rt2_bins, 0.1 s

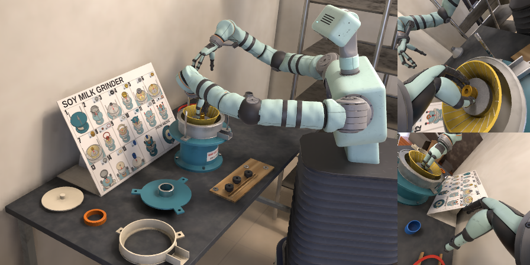R 631 -324 282, 12 12 -99, 70 70 17, 80, tips 13 -8 104, 18 84 106, 3 87 105. L 601 -25 203, 0 0 -100, 32 95 0, 26, tips 12 -18 104, 21 -56 105, 5 -57 105. Base. Camera 440 1610 978, 9 -88 -46, -99 -13 5

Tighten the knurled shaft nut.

0 128 128 128 128 128 128 2 128 128 128 128 128 128 128 128 128 128 128 128 128 127 171 160 128 128 128 128 128 128 128 127 128 128 128 128
